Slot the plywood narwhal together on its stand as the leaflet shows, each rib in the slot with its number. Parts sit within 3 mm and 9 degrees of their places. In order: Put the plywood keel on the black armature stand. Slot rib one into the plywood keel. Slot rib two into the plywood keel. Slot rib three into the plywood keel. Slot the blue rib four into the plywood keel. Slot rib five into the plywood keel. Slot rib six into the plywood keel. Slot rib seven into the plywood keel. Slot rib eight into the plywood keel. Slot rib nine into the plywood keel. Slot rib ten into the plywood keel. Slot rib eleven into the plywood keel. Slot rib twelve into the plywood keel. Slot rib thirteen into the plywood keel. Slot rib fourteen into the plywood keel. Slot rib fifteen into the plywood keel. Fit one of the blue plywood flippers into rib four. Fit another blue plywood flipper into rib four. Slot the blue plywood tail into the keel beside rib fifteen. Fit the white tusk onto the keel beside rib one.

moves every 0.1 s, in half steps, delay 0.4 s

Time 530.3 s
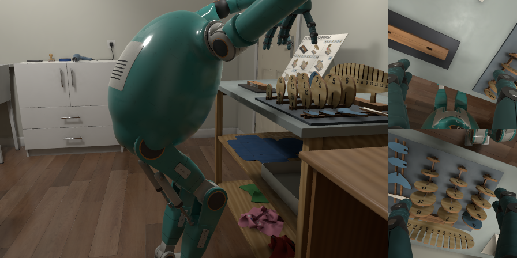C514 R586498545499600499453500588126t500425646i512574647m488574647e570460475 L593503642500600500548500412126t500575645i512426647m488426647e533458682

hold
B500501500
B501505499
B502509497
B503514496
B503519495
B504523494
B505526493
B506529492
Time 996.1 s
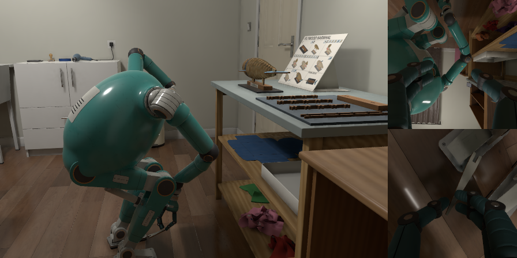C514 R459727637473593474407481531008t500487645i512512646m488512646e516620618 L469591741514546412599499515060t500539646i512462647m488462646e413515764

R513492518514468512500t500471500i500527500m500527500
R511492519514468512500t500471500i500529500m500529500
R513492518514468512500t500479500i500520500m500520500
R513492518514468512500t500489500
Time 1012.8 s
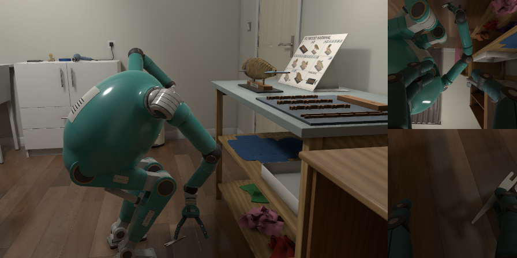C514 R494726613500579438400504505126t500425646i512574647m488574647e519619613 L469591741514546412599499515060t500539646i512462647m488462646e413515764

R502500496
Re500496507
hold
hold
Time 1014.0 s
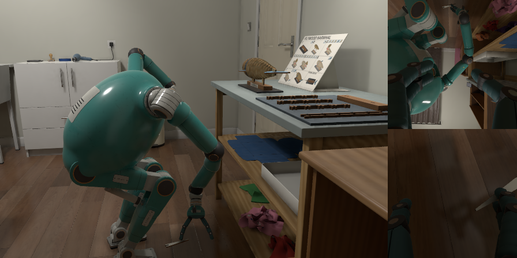C514 R501726613500579438400504505126t500425646i512574647m488574647e521618613 L469591741514546412599499515060t500539646i512462647m488462646e413515764

R512500479
R509500479
R507500480
R507500482
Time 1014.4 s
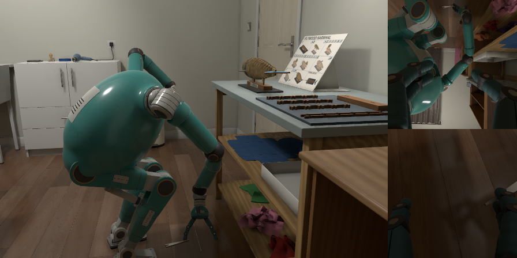C514 R505728612500579438400504505126t500425646i512574647m488574647e521618612 L469591741514546412599499515060t500539646i512462647m488462646e413515764

hold
R500500497
hold
hold
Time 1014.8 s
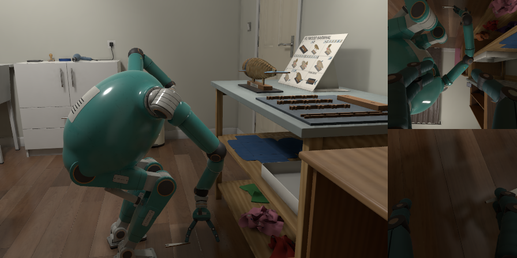C514 R507728607500579438400504505126t500425646i512574647m488574647e523617609 L469591741514546412599499515060t500539646i512462647m488462646e413515764

R499496506t500509500i500492500m500492500
R499490508t500512500i500488500m500488500
R499480508i500490499
R499476506t500508499i500491499m500490499
R500484503t500506499i500490499m500490499
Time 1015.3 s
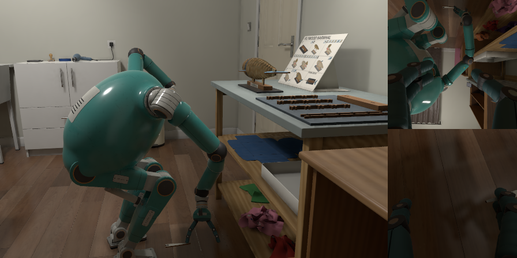C514 R507727607500579438400504505126t500426646i512572647m488572647e523617609 L469591741514546412599499515060t500539646i512462647m488462646e413515764

Rt500506500i500489500m500489500
R500500500t500506500i500488500m500488500
Rt500507500i500488500m500487500
Rt500508500i500488500m500488500
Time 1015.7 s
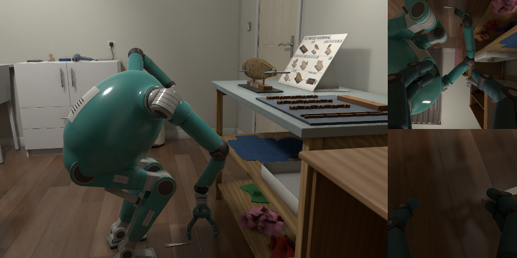C514 R507723608500579439400504505104t500438646i512560647m488559647e526615609 L469591741514546412599499515060t500539646i512462647m488462646e413515764

Rt500508500i500495500m500495500
Rt500508500i500495500m500495500
Rt500509500i500496500 L500498500
R501490502t500509500e494498482 L500488500e491494501
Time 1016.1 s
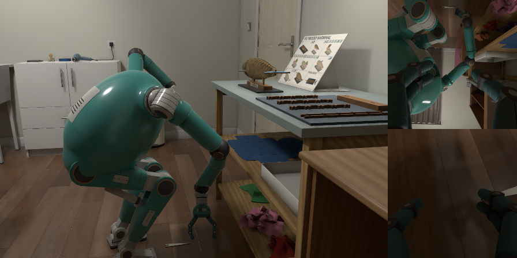C514 R507723608500579438400504505080t500447646i512544647m488544647e526614609 L469591741514546412599499515060t500539646i512462647m488462646e413515764

R504470502t500500499m500497500e482492459 L499470498e479484505
R506454501t500503500i500494500m500494500e474482447 L497456500502500499500e475474506
R503450498500500497500t500501500i500499500m500499500e471478450 L498450501e478468504
R500452497t500506500i500497500m500498500e468478456 L501452502e481470504
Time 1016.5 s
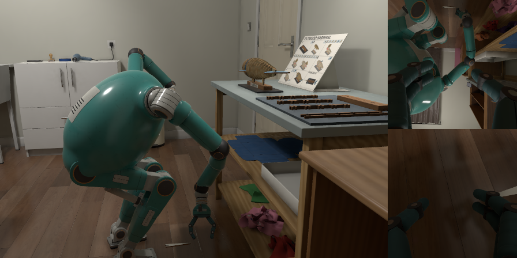C514 R507723609500579438400504505067t500455646i512540647m488540647e526614609 L469591741514546412599499515060t500539646i512462647m488462646e413515764

R499458498500500500500t500503500i500502500m500502500e462480465 L503458500e486474508
R498472497e454484477 L502474499e489482513
R495492496e459498485 L500492500e495494511
Re477508492 L501500502
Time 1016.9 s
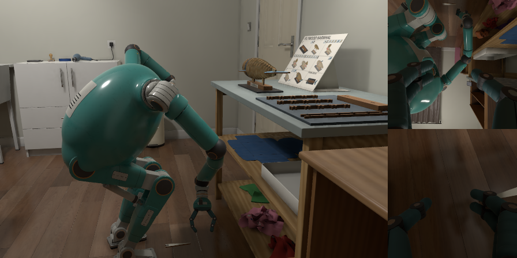C514 R507713609501579439400505505060t500459646i512536647m488536647e522611599 L468580741514546413599499515060t500539646i512462647m488462646e408510764

hold
hold
hold
R496502501502490503500t500504500i500496500m500496500
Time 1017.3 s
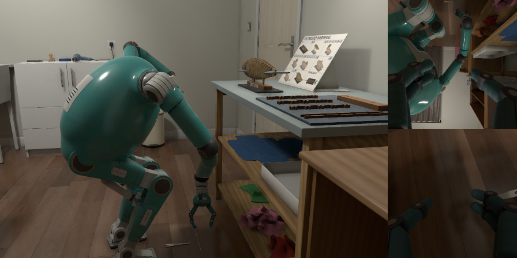C514 R506709608500579438400504505059t500461646i512538647m488537647e512608593 L469576741514546412599499515060t500539646i512462647m488462646e406506766

R492504499506480508500t500512500i500488500m500488500 L500500500
R488506497508472511500t500512500i500488500
R485508496510468510500t500513500i500488500m500488500
R483510497511466512500t500503499i500498499m500498499
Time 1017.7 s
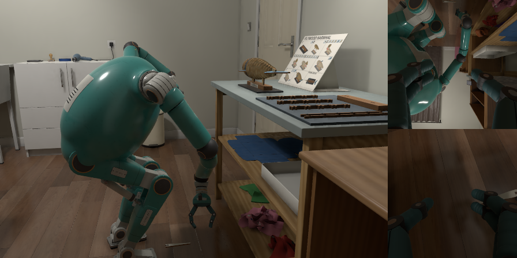C514 R507708608501579439400504504059t500461646i512538647m488538647e512608593 L469576741514546412599499515060t500539646i512462647m488462646e406506766

R483510497511464512500t500506498i500496499m500496499
R483508497511464512500t500501500i500498500m500498500
R483508497511466512500t500504500i500497500m500497500
R486508498511466512500t500505499i500496499m500496499
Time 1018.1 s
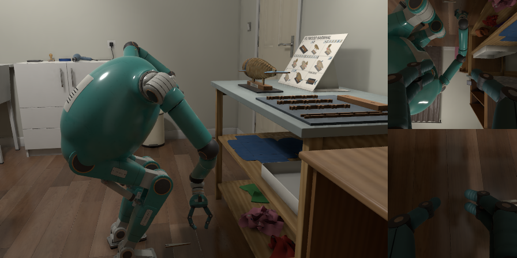C514 R503711608508584446402496479033t500475646i512525647m488525647e513608589 L469576741514546412599499515060t500539646i512462647m488462646e406506766

R485510496511466512500t500500501i500500501m500500501
R485510496511464512500t500502500i500498500m500498500
R485510496511464512500t500499501m500499501
R486508498511466512500t500502500m500498500
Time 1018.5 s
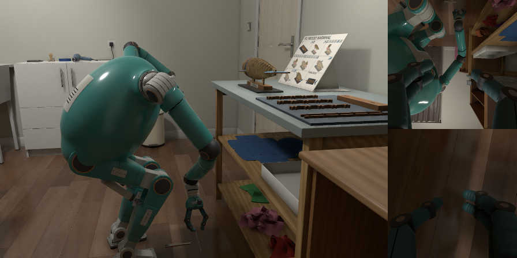C514 R500712608513588454410491457029t500477645i512523646m488523646e514607587 L469576741514546412599499515060t500539646i512462647m488462646e406506766

R485508496509466513500t500505498i500496499m500496499
R486510495509466513500t500501500i500499500m500499500
R486510498511466512500t500499500
R486510498511464512500t500497501
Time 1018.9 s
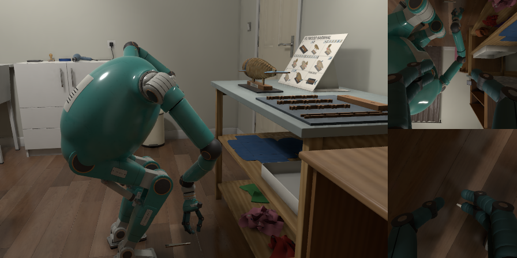C514 R497715607515593466426488434025t500479645i512521646m488521646e515606584 L469576741514546412599499515060t500539646i512462647m488462646e406506766

R485508496512464513500
R485508496512466513500
R488510497511466512500
R486510498511466512500
